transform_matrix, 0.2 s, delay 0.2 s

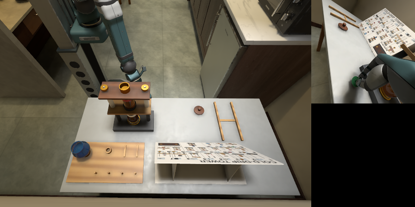R 377 -418 47, 0 0 -100, 58 -81 0, 0, tips 15 36 124, 16 55 126, 6 44 66. Base. Camera 426 -889 787, 1 53 -85, 100 -2 -1
matrix: 0.814 0.580 0.000 0.377 0.580 -0.814 0.001 -0.418 0.001 -0.001 -1.000 0.047; gripper: 0.000; thumb: 0.015 0.036 0.124; index: 0.016 0.055 0.126; middle: 0.006 0.044 0.066
base: 0.000 0.000 0.000

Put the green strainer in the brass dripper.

matrix: 0.814 0.581 0.001 0.370 0.581 -0.814 0.002 -0.408 0.002 -0.001 -1.000 0.143; thumb: 0.016 0.047 0.120; index: 0.018 0.043 0.121; middle: 0.006 0.044 0.063
